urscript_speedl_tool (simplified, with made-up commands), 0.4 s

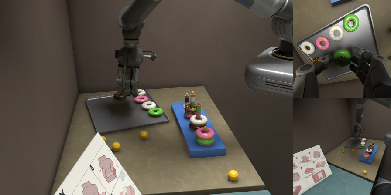R -83 518 1281, -6 100 1, -19 -1 -98, 54, tips 0 -39 175, 30 36 178, 0 38 179, -30 36 178. Camera 629, -1 40 91, 100 3 0

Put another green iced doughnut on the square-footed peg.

speedl(in_tool([0.207, 0.059, -0.077, 0.03, 0.00, 0.65]), a=5)
rq_move(189)
set_thumb([0.000, 0.000, 0.000])
set_index([0.000, 0.000, 0.000])
set_middle([0.000, 0.000, 0.000])
set_ring([0.000, 0.000, 0.000])
